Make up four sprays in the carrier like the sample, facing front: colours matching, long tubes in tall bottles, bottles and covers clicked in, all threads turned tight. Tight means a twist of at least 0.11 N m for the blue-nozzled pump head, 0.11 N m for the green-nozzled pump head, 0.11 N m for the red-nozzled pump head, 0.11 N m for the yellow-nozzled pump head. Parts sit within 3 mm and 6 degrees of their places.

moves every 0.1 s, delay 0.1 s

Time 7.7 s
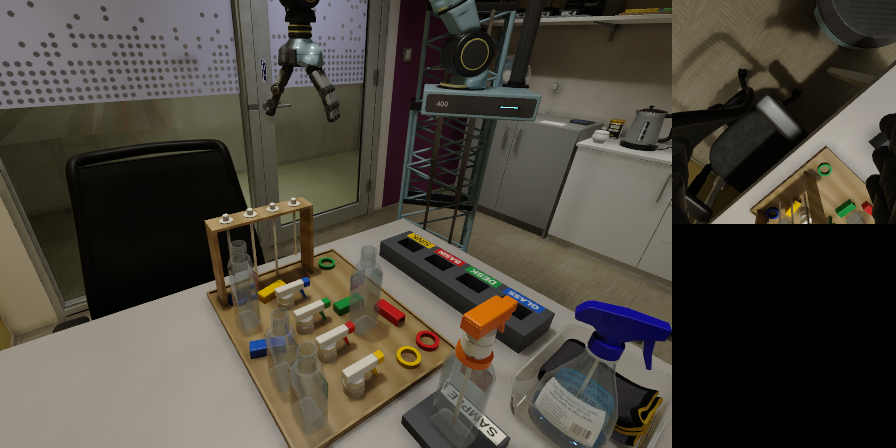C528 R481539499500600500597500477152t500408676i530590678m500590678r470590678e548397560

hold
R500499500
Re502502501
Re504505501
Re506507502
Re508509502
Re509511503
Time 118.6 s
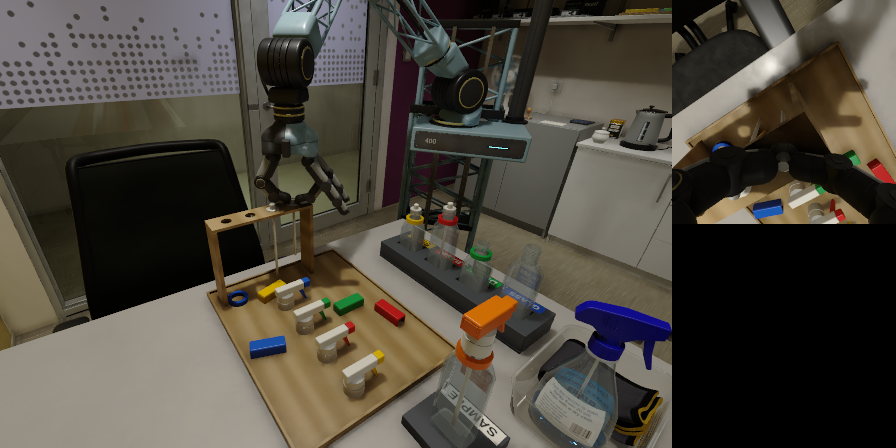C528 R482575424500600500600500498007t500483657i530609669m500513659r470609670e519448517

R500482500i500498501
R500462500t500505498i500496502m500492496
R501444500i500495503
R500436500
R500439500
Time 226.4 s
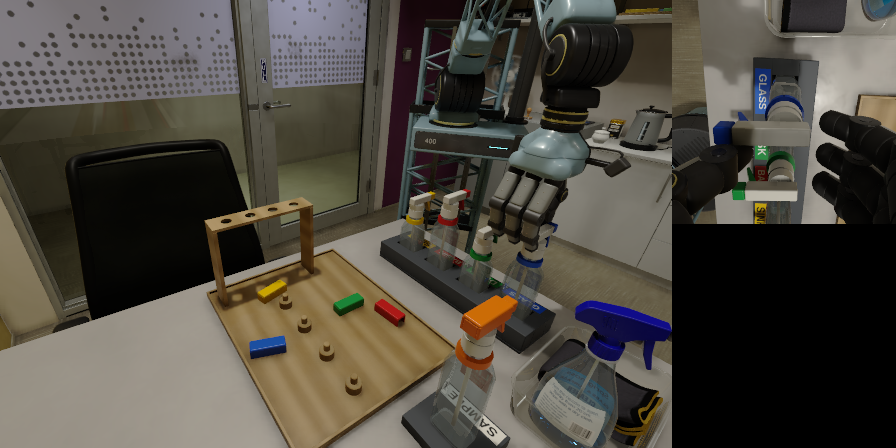C528 R593569390499600500418500443054t500461676i530538678m500539678r470538678e598429481

hold
R501498499
R498487504t500496500
R492478508500502499500
R480484509500509499500
R466501507500517500500t500501500i500498500m500498500r500499500
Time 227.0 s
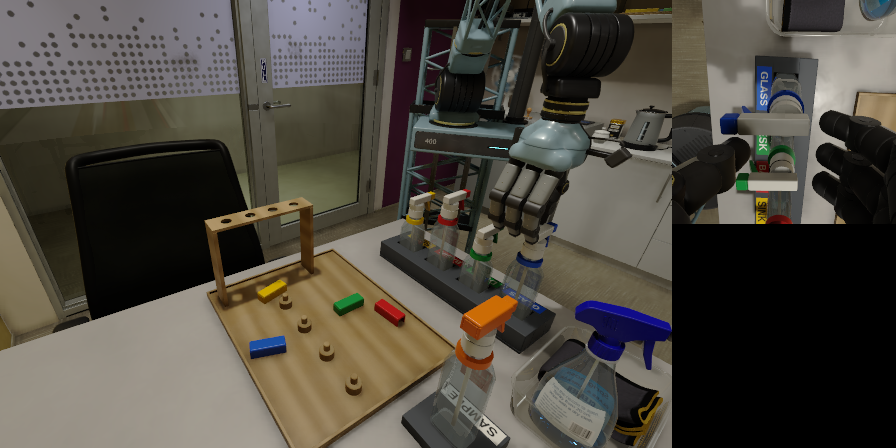C528 R591563392500600500416500445057t500458676i530538678m500539678r470538678e597426485

R453517504500525500500t500506500i500495500m500495500r500495500
R445525504500531500500t500509500
R440530503500534500500t500505500i500494500m500495500r500495500
R441533502500534500500t500505500m500495500r500495500
R441533503500534501500t500502500i500498500m500498500r500499500
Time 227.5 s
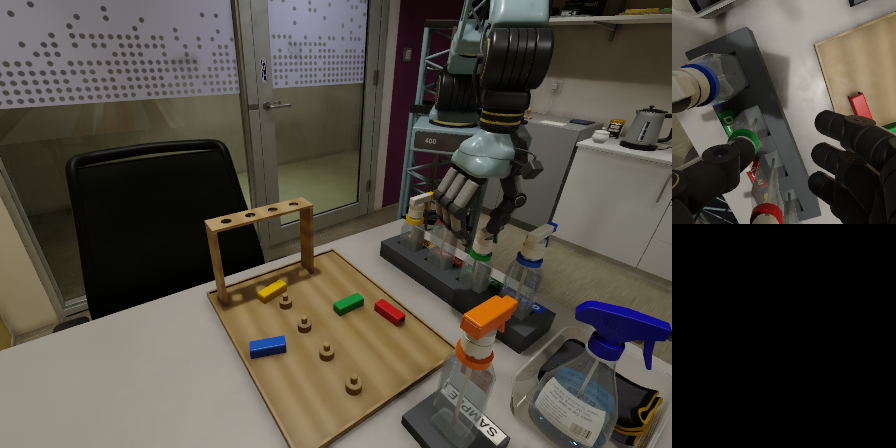C528 R564575393501600500400501494046t500464676i530533678m500533678r470533678e590433477

R441533502500534501500t500511498i500495499m500495499r500495499
R442533502500534501500t500502500i500499500m500499500r500499500
R441534502500534501500t500506499i500496499m500496499r500497500
R441533502499534501500t500498501i500501500m500501500r500501501
R443532502499533501500
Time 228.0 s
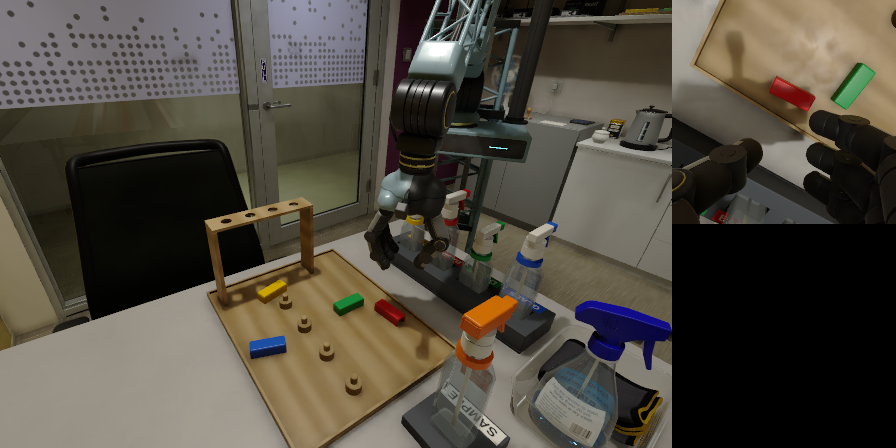C528 R533592394500600501416500554036t500470675i530529678m500529678r470530678e579447464

R451528502499529500500
R461523502500523500500
R477513501500513501500
hold
hold
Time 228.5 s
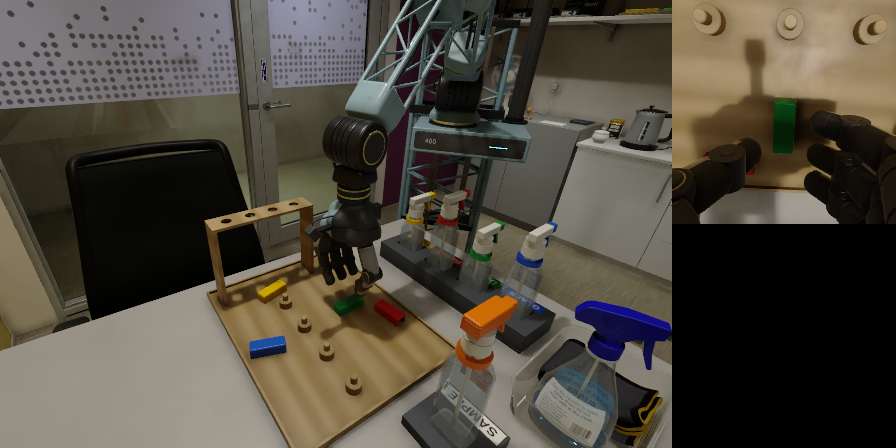C528 R513604394501600501444500583039t500468676i530530678m500530678r470531678e572458458

hold
R500517500
R501531500
R501533500
R500522500
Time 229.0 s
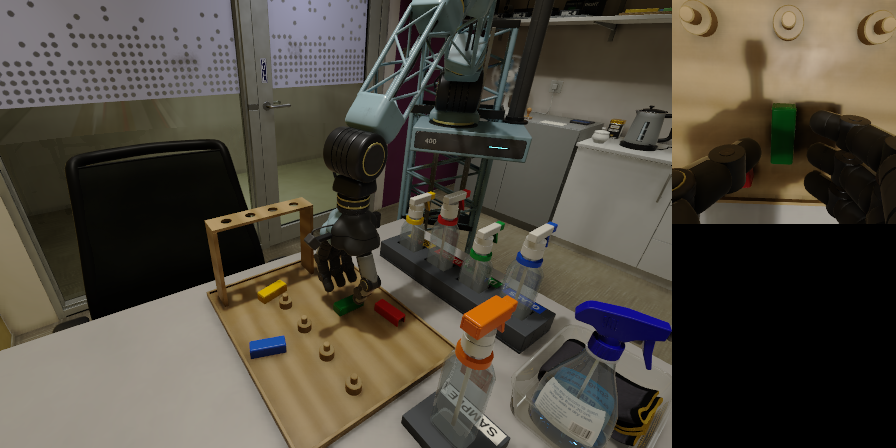C528 R513612394500600501443499582039t500468676i530530678m500530678r470531678e570463454

R500510500
R500504500
hold
Rt500502500i500499500m500499500r500498500
Rt500505500i500495500m500496500r500494500
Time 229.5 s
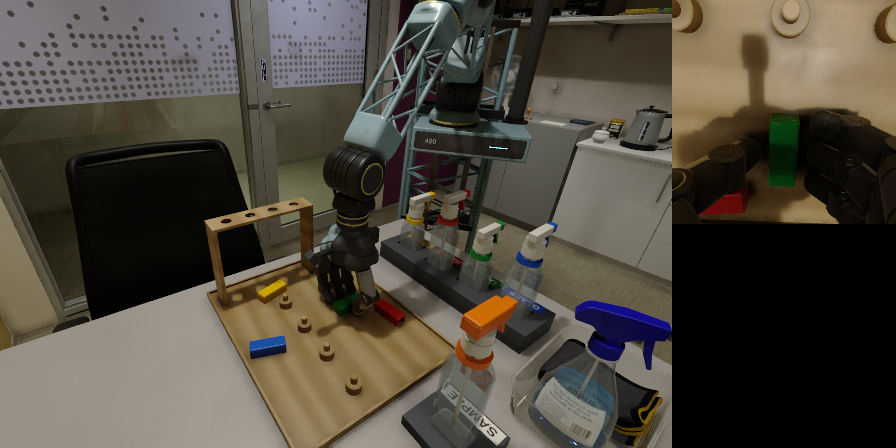C528 R513616394500600500443500582039t500468676i530530678m500530678r470531678e569465454

Rt500508500i500492500m500492500r500491500
Rt500511500i500489500m500490500r500489500
Rt500505500i500491500m500490500r500494499
Rt500505500i500496500m500496500r500494499
Rt500501500i500499500m500501500r500499500
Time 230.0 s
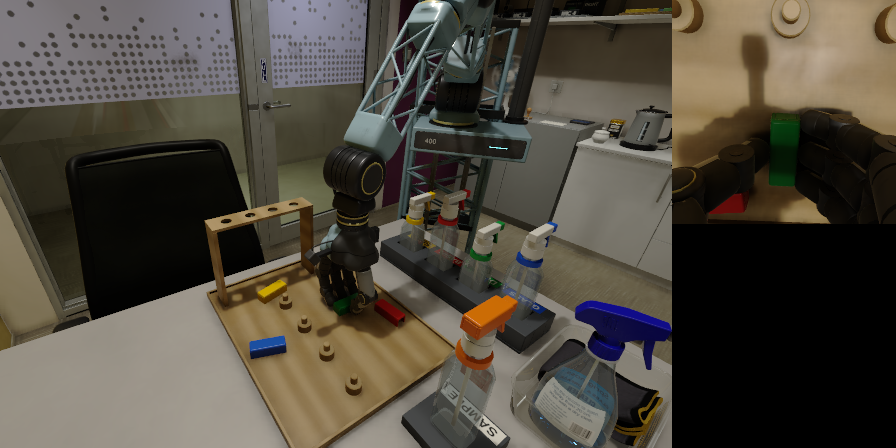C528 R513616394500600500443500582021t500476676i530521678m500521678r470521678e569465454

Rt500508497i500498499m500499499r500496499
Rt500514495i500494498m500495498r500493498
Rt500518493i500491497m500491498r500490497
hold
Ri500490497m500491498
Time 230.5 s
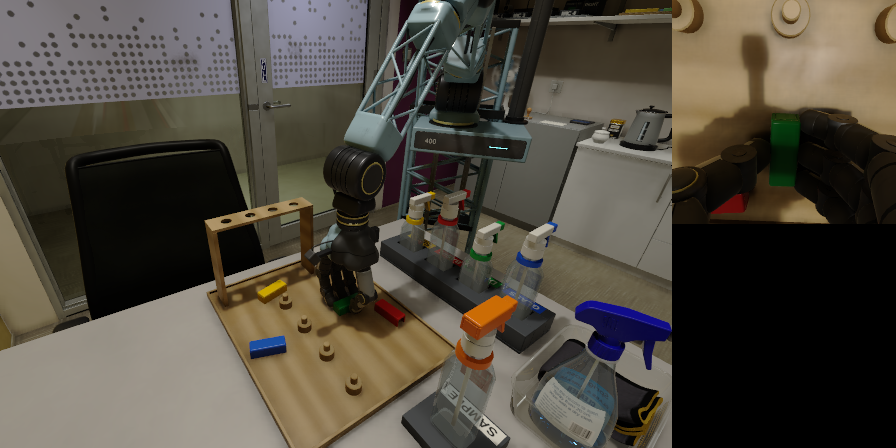C528 R513616394500600500443500582019t500478675i530521678m500521678r470520678e569465454

Rm500492497
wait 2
R502479500
R505458501e509472517
R513442504
R522440507
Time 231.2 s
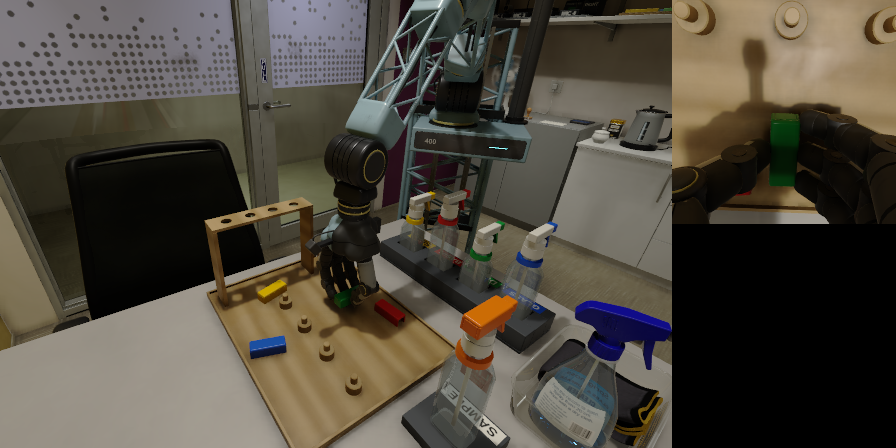C528 R515605395500600500443500582019t500478675i530520678m500520678r470520678e573455460

R534442508
R541446511
R547453513
R551458514
R555461515
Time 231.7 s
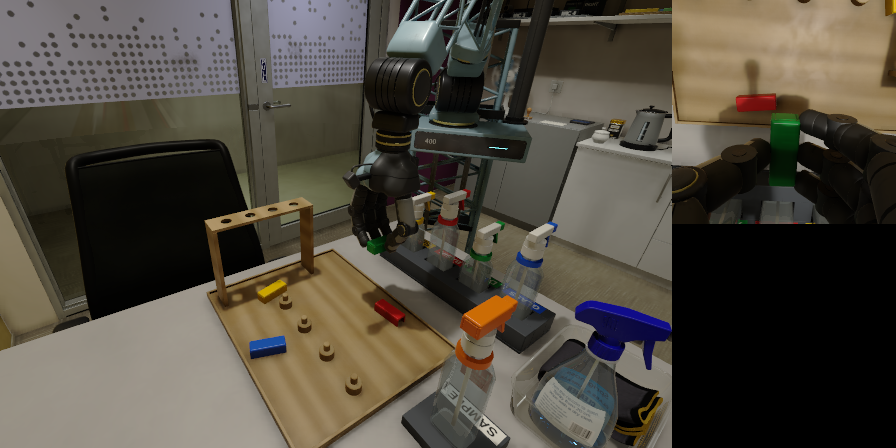C528 R535577400500600499443500582019t500478675i530520678m500520678r470520678e591434476

R557465515
R556471515
R554477514
R546483512
R539489511
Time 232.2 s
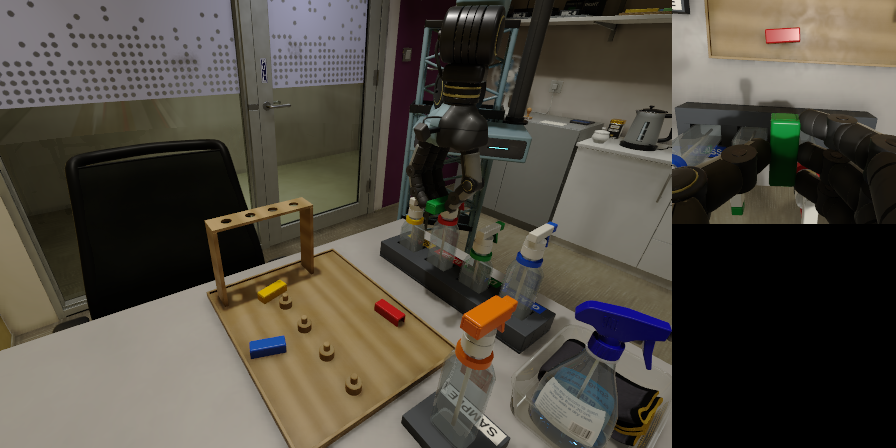C528 R563561408499600499443500582019t500478675i530520678m500520678r470520678e605421493

R539497511
R543504511
R536515509
R522523506
R509518503
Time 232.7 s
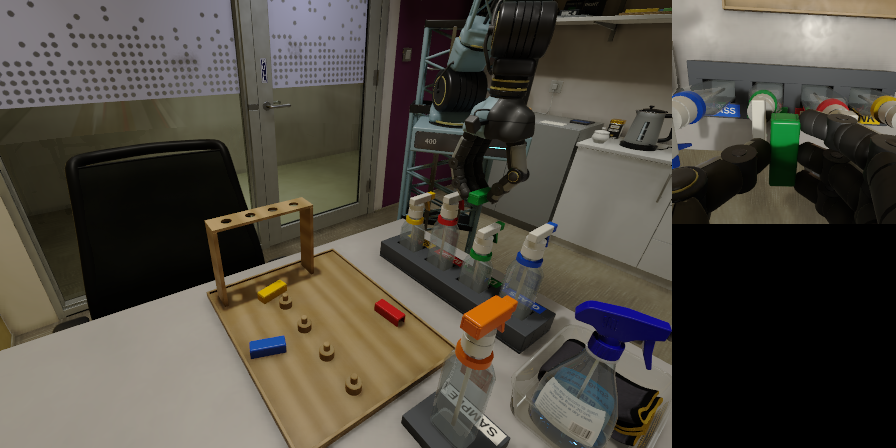C528 R582563414499600500443500582019t500478675i530520678m500520678r470520678e611419497

R502507501
hold
hold
hold
hold
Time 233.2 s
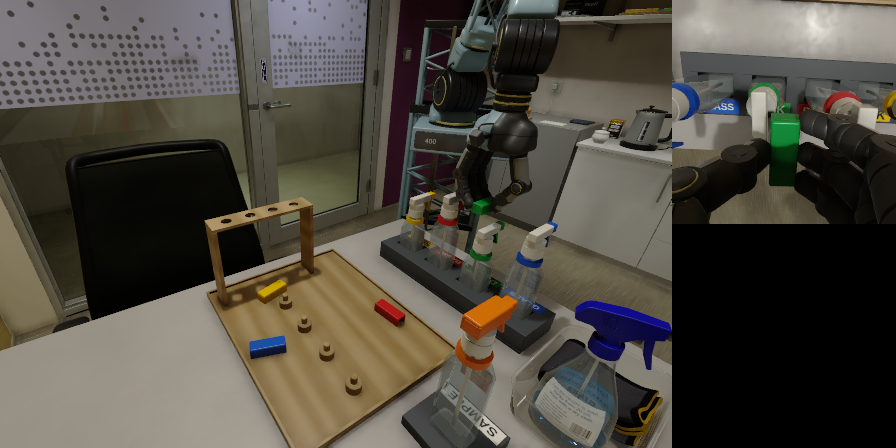C528 R584567414500600500443500582019t500478675i530520678m500520678r470520678e611420496

R497507486495498495500
R494513475489497491500
R492514480487498490500
R495510495489499492500
R498506502493500495500
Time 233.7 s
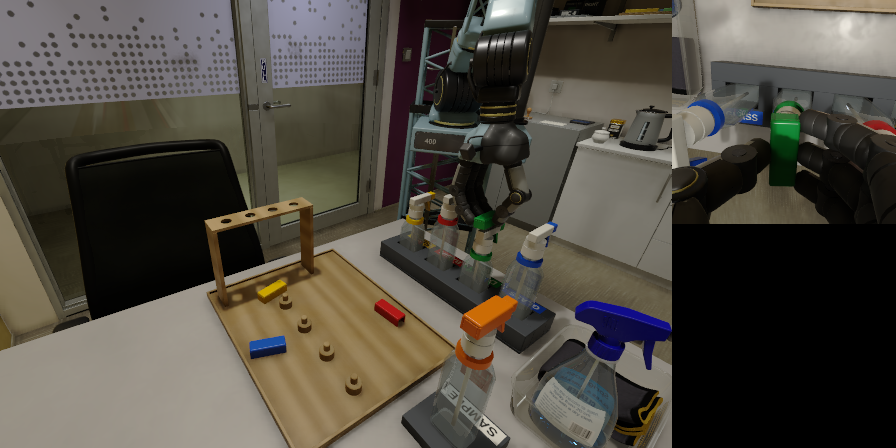C528 R582572407512598486442519579019t500478675i530520678m500520678r470520678e602421493

R499506501
R502504498
R504502497
R504500496505500504500
R503500495510500507500i500490496r500489496
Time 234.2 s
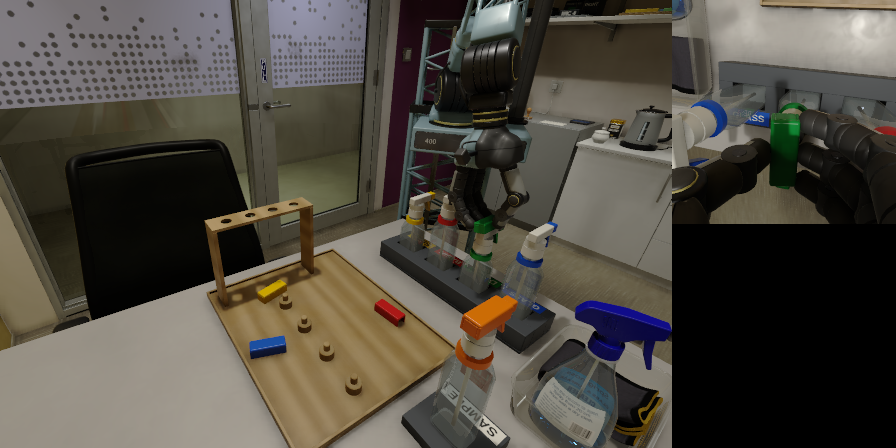C528 R582573407512598486442519579019t500478675i530520678m500520678r470520678e602422492

R505501494513500510500
R504502494513500510500
R502502497509500506500
R501503500
R500502501
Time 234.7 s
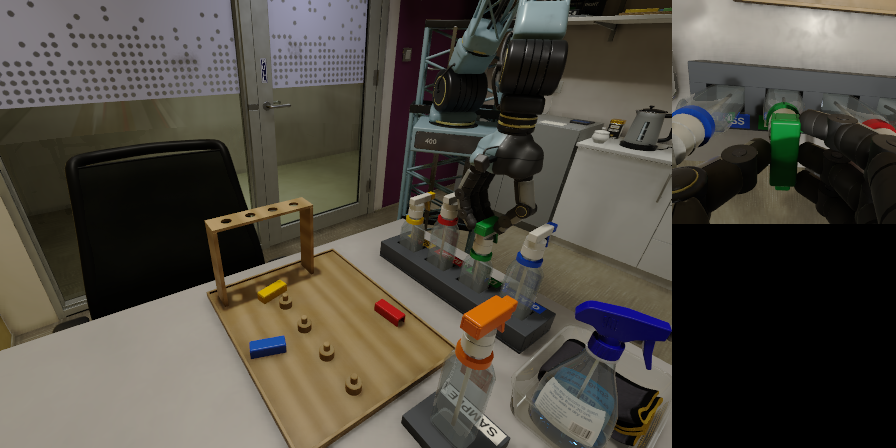C528 R583574406500600503441498581019t500478675i530520678m500521678r470520678e612427484

hold
hold
hold
hold
hold
R500503500t500521491i500487495m500488496r500486495
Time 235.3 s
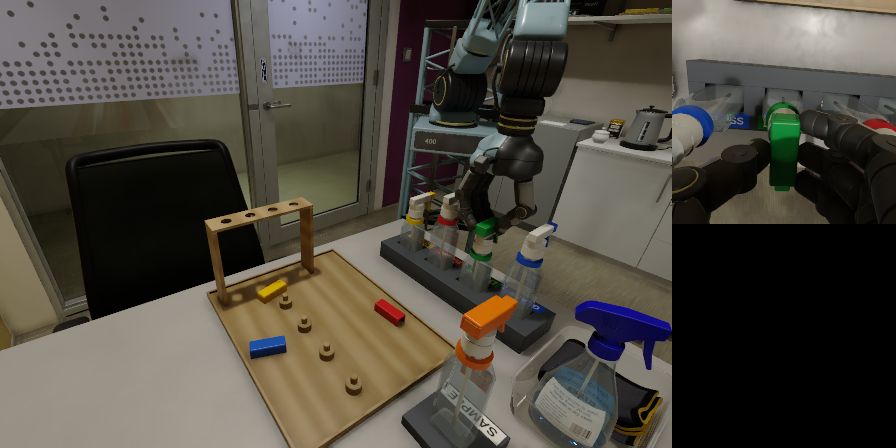C528 R584575406500600503441498581019t500478675i530520678m500521678r470520678e612427484

R500506500t500522491
R500508501r500485495
R500508501m500488496
R500508500
R500510500
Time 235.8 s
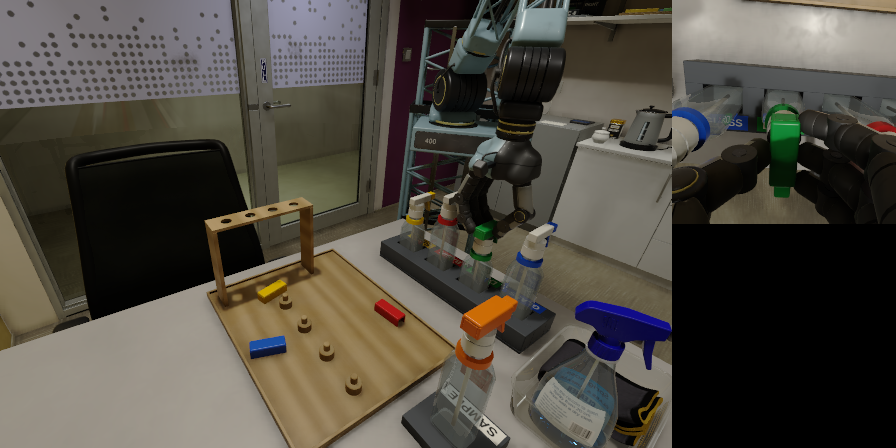C528 R584577406500600502441498581018t500478675i530520677m500520677r470520678e612428483

Rt500523489i500488496r500486495
hold
R500506500
R500503500
R500501500
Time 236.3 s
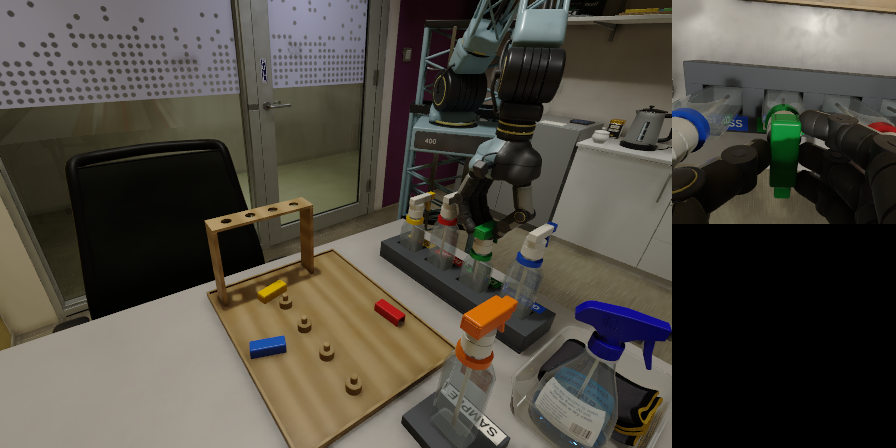C528 R584577406500600503441498581018t500479675i530520677m500520677r470520678e612428483

R500500500500500500500
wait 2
R500505500t500528487i500484495m500485495r500483494
R500508500t500529486i500483494m500484494
R500511500r500482493
R500514500
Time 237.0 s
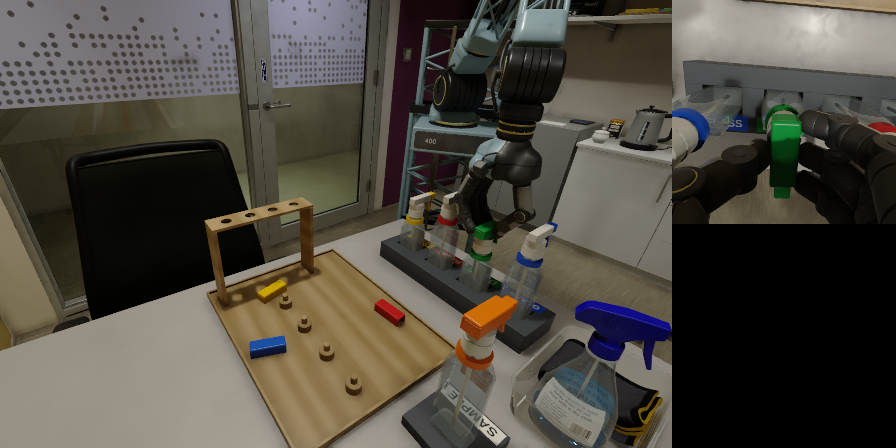C528 R584577406500600502441498581018t500479674i530520677m500520677r470520678e612428482

R500514500
hold
hold
R500507500
R500502500
R500501500
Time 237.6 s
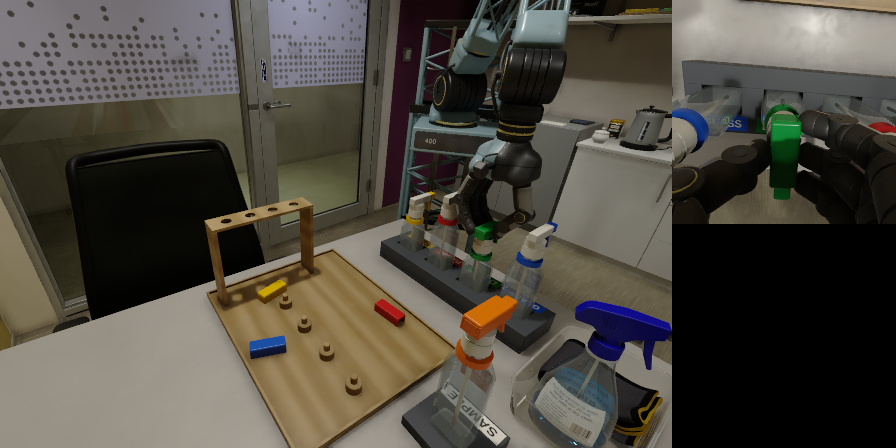C528 R584577406500600503441498581018t500479674i530520677m500520677r470520678e613428483

R500500500
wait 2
R500500500t500515494i500491497m500492497r500491497
R500499500t500501500i500499500m500499500r500499500
Rt500499500i500501500m500501500r500501500
hold
Rt500500499i500501500m500501500r500501500
R500499500i500501500m500501500r500501500
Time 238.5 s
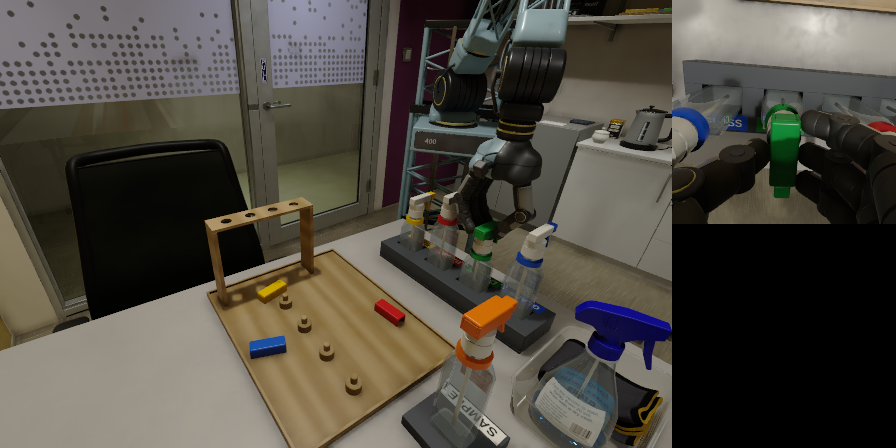C528 R584577406500600503441498581022t500476675i530522677m500522677r470522678e612428483

R500496500t500497500i500504500m500504500r500504500
R500493500t500496500
R500489500
R500488500r500503500
R499491500t500498500i500501500m500501500
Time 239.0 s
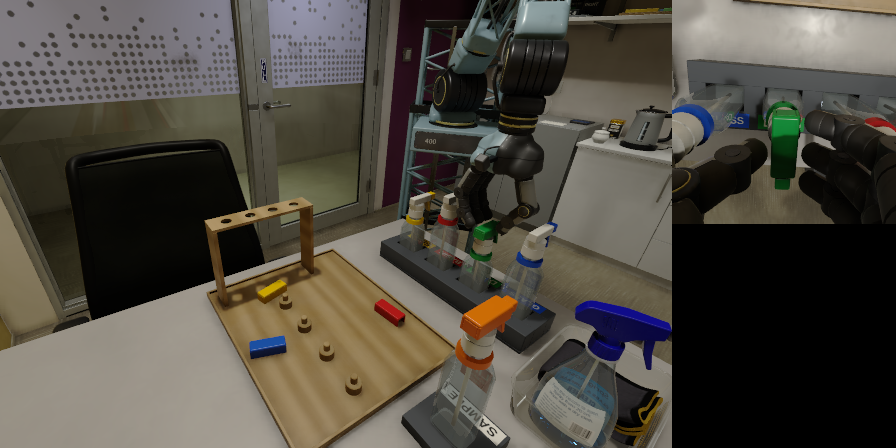C528 R584573406500600502441498581030t500473675i530526678m500526677r470526678e613426485

Rt500498501
Rm500501501
Ri500501501
R499499500t500497501i500503501m500503501r500502500
R492493497t500496500i500504500m500503500r500503500
R482488493500502500500t500497500i500503500
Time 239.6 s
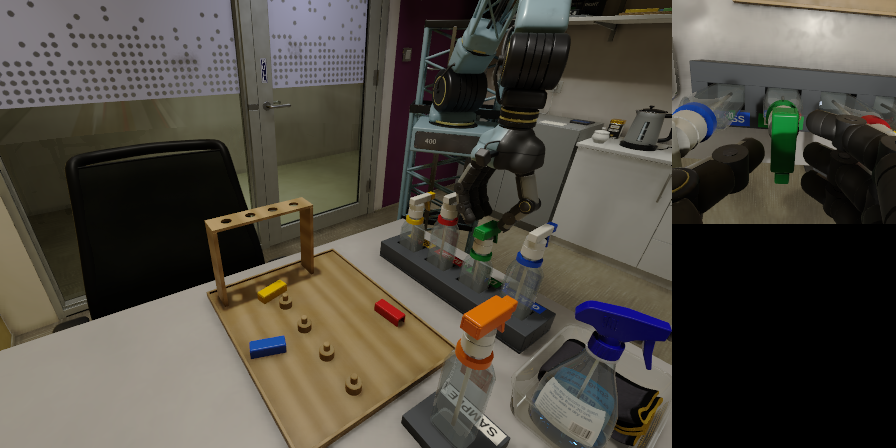C528 R583572406500600503441498581034t500470676i530528678m500528678r470528678e612426486

R466490488500504500500
R453497483500505500500m500501500
R449502481499505500500
R452504483499504500500
R459503486499504500500
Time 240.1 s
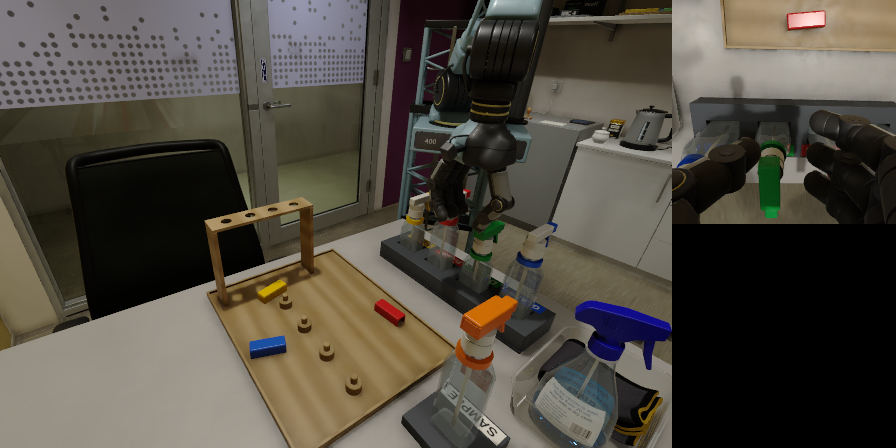C528 R563569398500600502447498585039t500468676i530530678m500530678r470530678e604431478

R463504486500504500500
R457507484500504501500
R448510481499505501500
R443514480499506500500
R442516479499506500500
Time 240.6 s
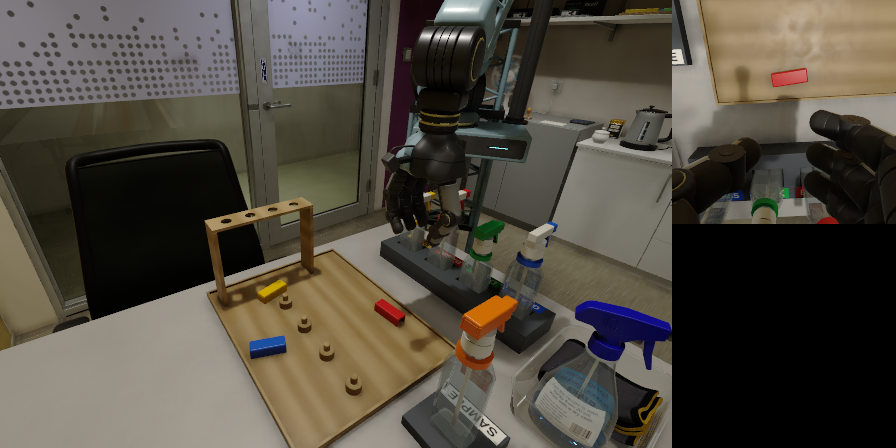C528 R539572389500600502454498589039t500468676i530530678m500530678r470530678e592442466

R442518479499505501500
R442520479498505501500
R443522479498506500500
R444524479499506500500
R445527480499505501500
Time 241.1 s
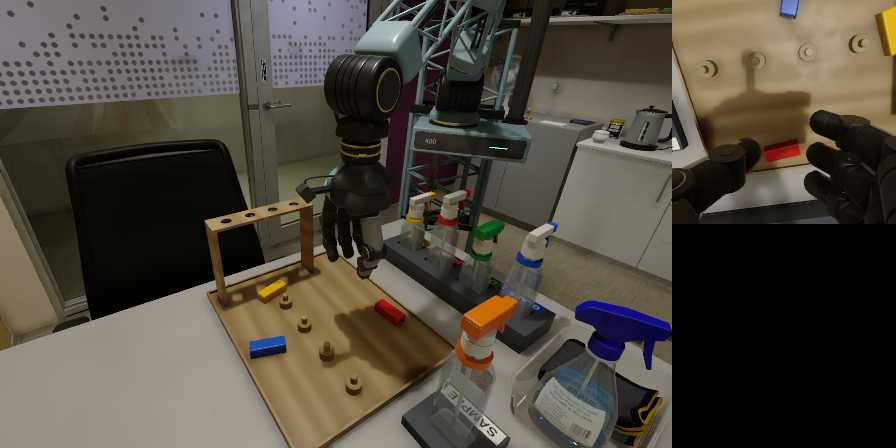C528 R509583377501600501463499593039t500468676i530530678m500530678r470530678e573463454

R446528480498505501500
R447529481498505501500
R450530482499505501500
R460530485499504501500e465550496
R472527489498503501500
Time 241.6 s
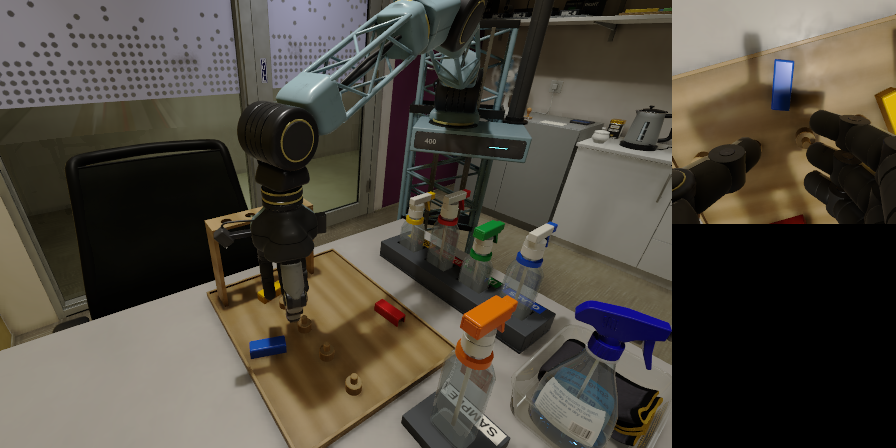C528 R482598367500600501472499596039t500468676i530530678m500530678r470530678e552492447

R485516494
R496506497
hold
hold
R500517500500500500500
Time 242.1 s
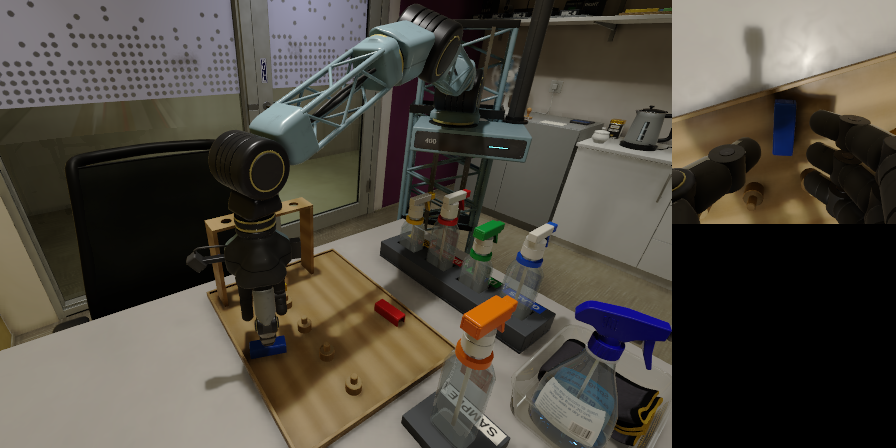C528 R476604364500600500474500596039t500468676i530530678m500530678r470530678e549497447

R500532500
R499534500
R499522499
R501510500
R501504500
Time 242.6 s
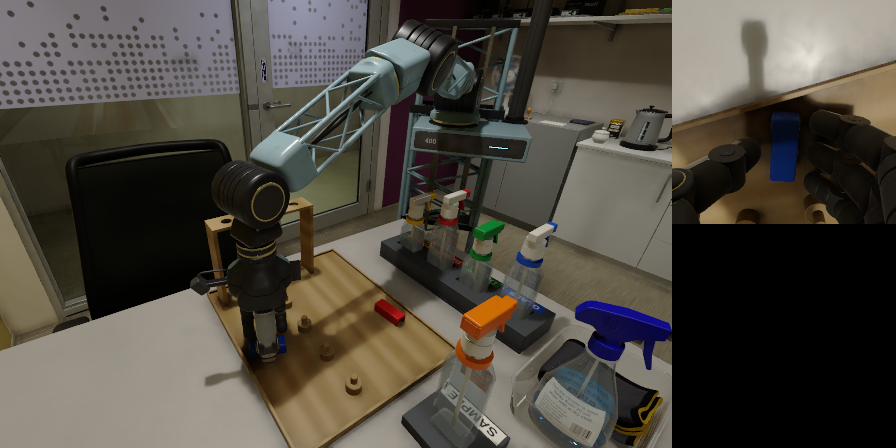C528 R476616364500600500474500596039t500468676i530530678m500530678r470530678e547505446

R501500500500499500500
Rt500502500i500498500m500498500r500498500
R500500500t500505500i500495500m500494500r500494500
Rt500509500i500491500m500491500r500491500
Rt500511500i500489500m500489500r500489500
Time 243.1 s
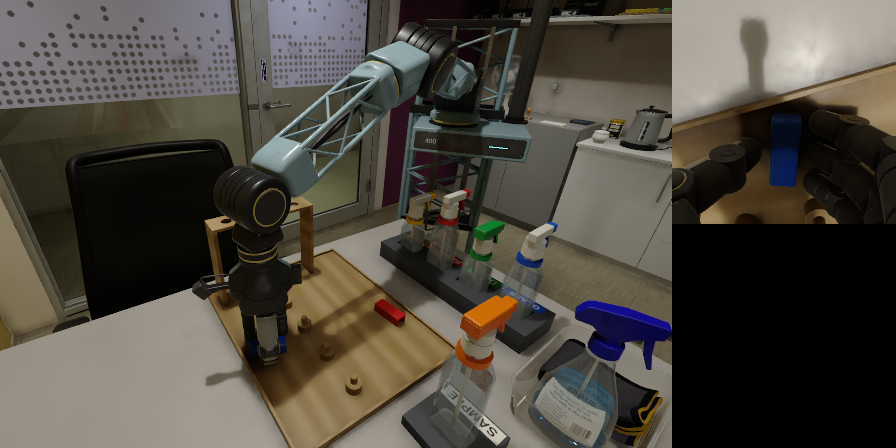C528 R476616364500600500473500596034t500470676i530527678m500527678r470527678e547505446

Rt500503499i500498499m500498499r500498499
Rt500508498i500496499m500495499r500495499
Rt500513495i500494498m500493498r500493498
Rt500517493i500491497m500490497r500491497
Rt500515494
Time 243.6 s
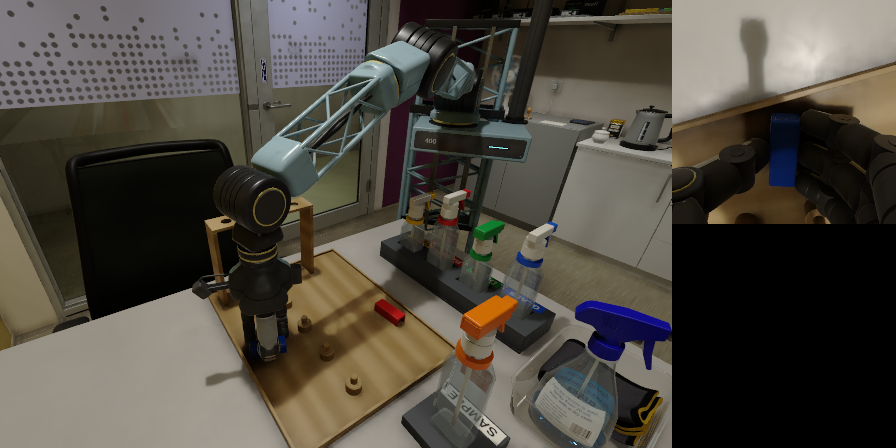C528 R476616364500600500473500596020t500478675i530521678m500521678r470521678e547505446

Rt500515494i500491497r500491497
Rm500491497
hold
hold
R503488501
R510475502
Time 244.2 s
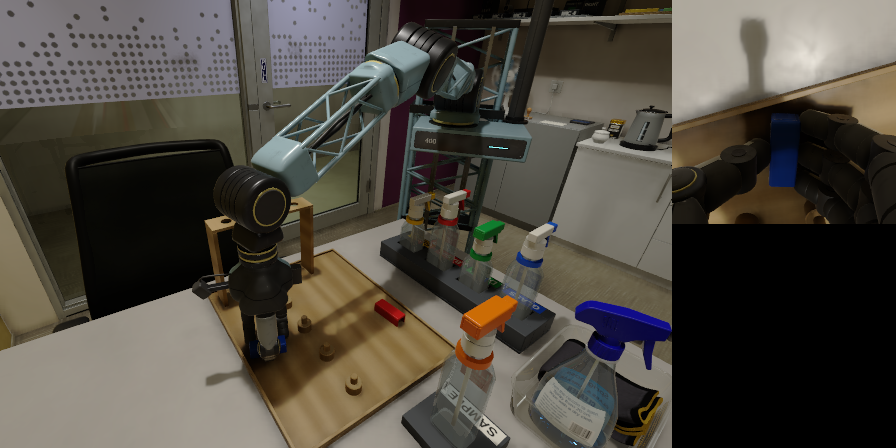C528 R477615364500600500473500596019t500478675i530521677m500520678r470520678e548504446

R524464505500498500500e526458500
R539463509500497500500
R550463511500496500500
R554463513501496500500
R556465514501496500500
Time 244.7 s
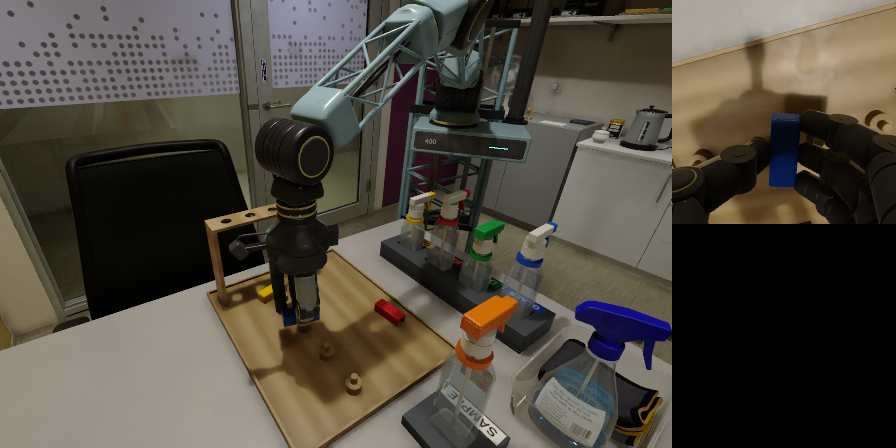C528 R497596369500600499468501595019t500478675i530521677m500520678r470520678e566476448

R557467513501495500500
R558468514501495500500
R558469514501496499500
R560471514501496499500
R560473514501495500500
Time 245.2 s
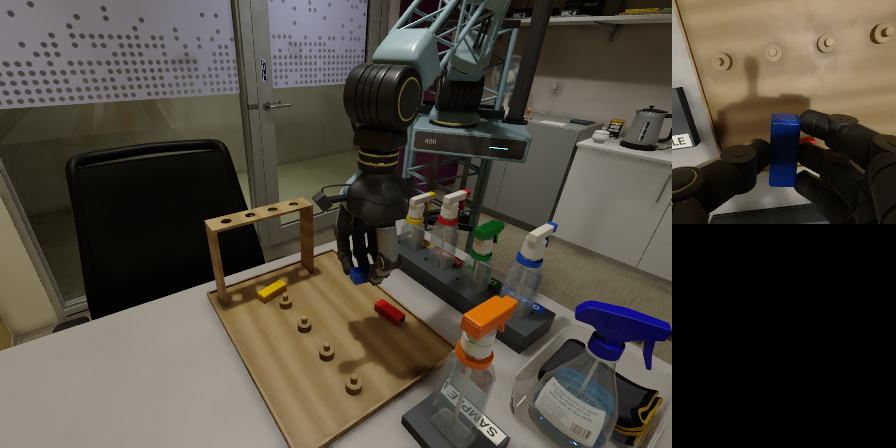C528 R527580377500600498460501592019t500478675i530521677m500520678r470520678e587452458

R561475514502495500500
R562476513502495499500
R562477513501495499500
R562479514501495500500
R563480514501495500500
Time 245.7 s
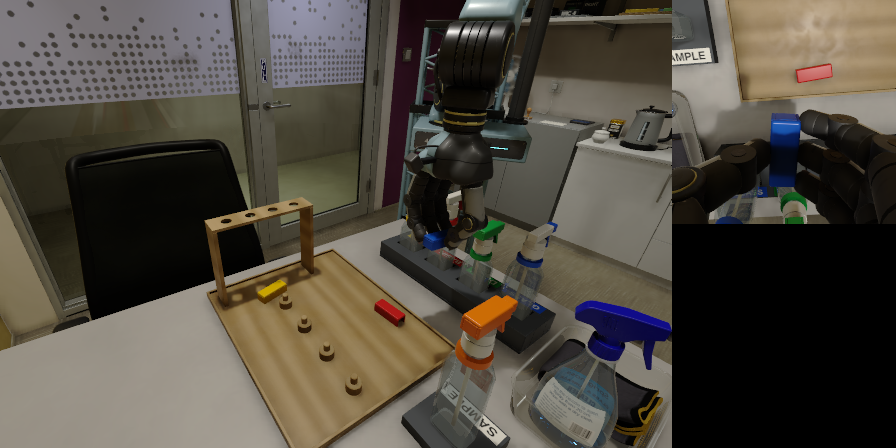C528 R559567385499600499452500588019t500478675i530521677m500520678r470520678e605436472

R563481514501495499500
R562482514501495499500
R561483514501495500500
R554486512501496500500
R543489510500497499500
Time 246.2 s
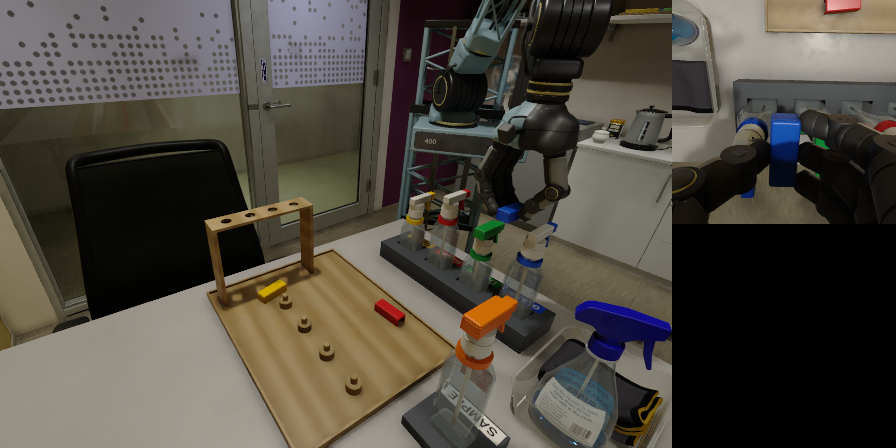C528 R591558393499600500445500583019t500478675i530521677m500520678r470520678e618426487

R523494506500498499500
R508498502
hold
hold
hold
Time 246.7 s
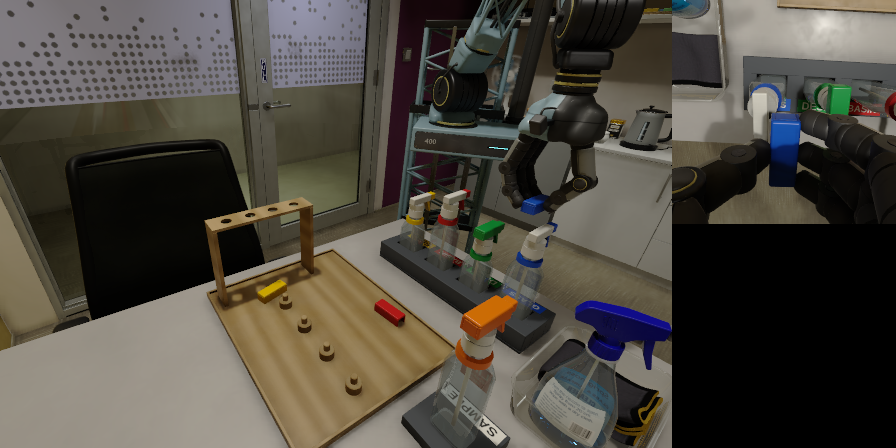C528 R597557395500600499443500582019t500478675i530521677m500520678r470520678e620424489

hold
R497507486495498495500
R494514475490496490500
R491515481489497489500
R494510495489499491500
R498505502492500495500t500514495i500490497r500490497
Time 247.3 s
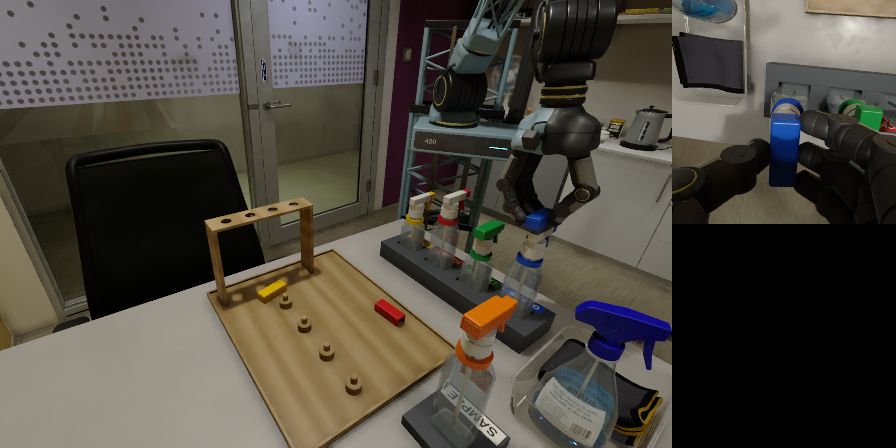C528 R595562387512599488441517579019t500478675i530521677m500520678r470520678e611425487

R499505501
R502504497
R503501496501500501500
R503500496505500504500
R504501495510500507500
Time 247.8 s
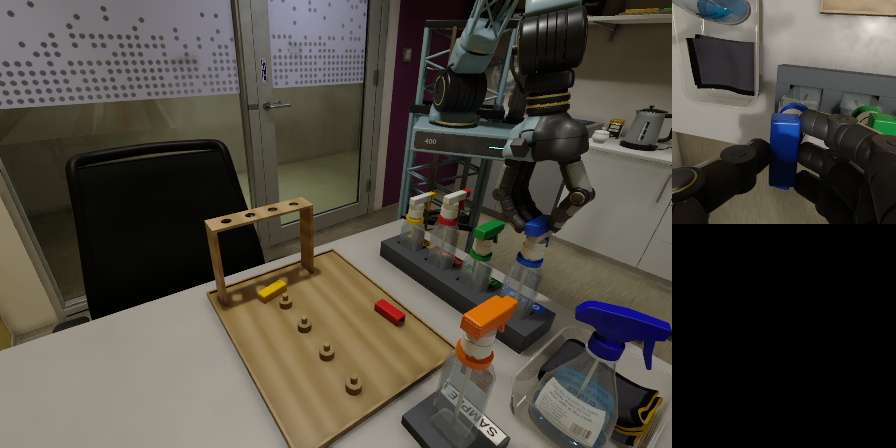C528 R596563387514598485442521579019t500478675i530520678m500520678r470520678e611426486

R505502494513500509500
R504502495513500509500
R503503497509500506500
R502503500
hold
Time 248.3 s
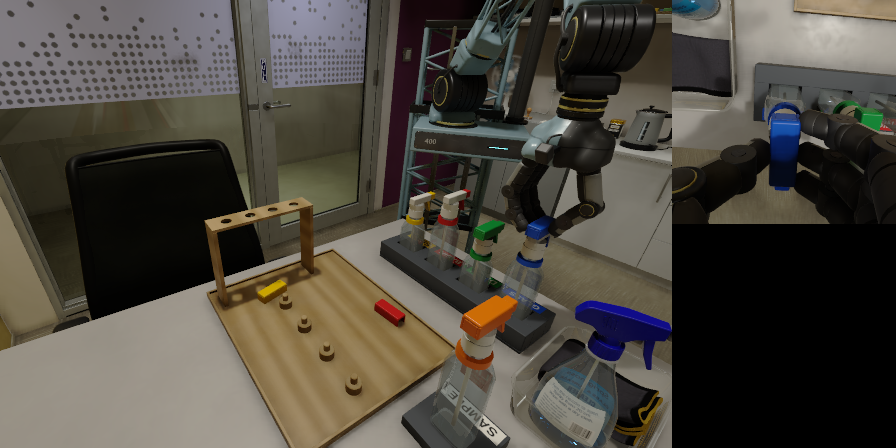C528 R597564386501600503440498580019t500478675i530520678m500520678r470520678e620432478

R500501500
hold
hold
R500503500t500518493i500489496m500489496r500488495
R501506501t500527488i500484494m500484494r500483493
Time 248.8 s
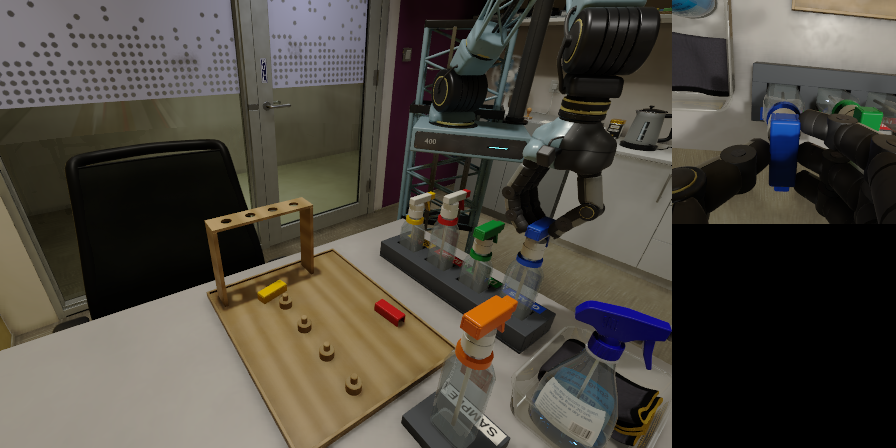C528 R597565386501600503440498580019t500478675i530520677m500520678r470520678e620432478

R501510501t500528487i500483493
R500511500m500484494
R500511500
R500514500
R500513499500500500500t500529486i500485495r500484494
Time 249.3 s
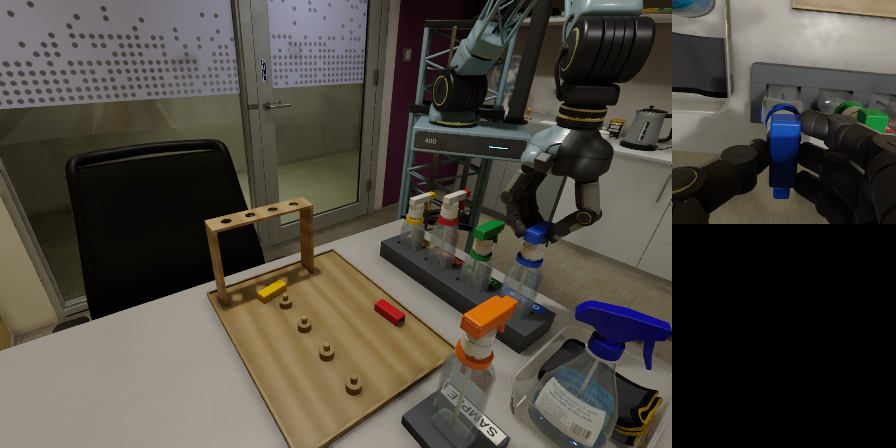C528 R597567386501600503441498580017t500479675i530520676m500520677r470520677e620433477

hold
R500508500
R500504500
R500501500
R500500500
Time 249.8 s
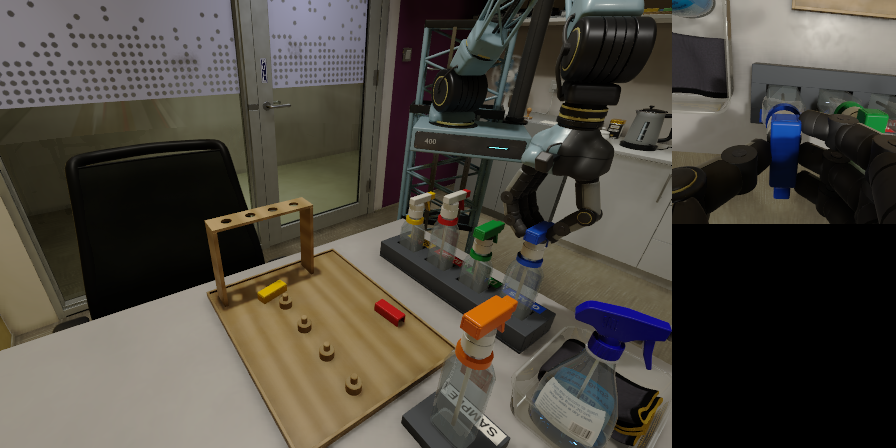C528 R597567386501600503441498580018t500479674i530520677m500520677r470520677e620433477

R500499500
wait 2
R500500500t500515494i500492497m500491497r500492497
Rt500500499i500499500m500499500r500499500
Rt500499500i500501500m500501500r500501500
hold
R500500499t500500499i500501500m500501500r500501500
R500499499t500499500i500501500m500501500r500501500
R500496500t500497500i500504500m500504500r500504500
R500493500t500496500
